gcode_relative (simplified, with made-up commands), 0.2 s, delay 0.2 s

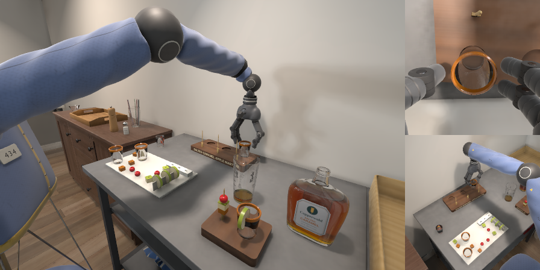R 988 3 97, 0 2 -100, -45 90 2, 66, tips 0 -45 176, 15 43 178, -15 43 178. Base. Camera 529 -701 401, 31 90 -32, 95 -32 1

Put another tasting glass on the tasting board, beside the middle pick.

G91 G1 X-34.5 Y10.3 Z24.4 A0.0 B0.0 C0.0 S69.1
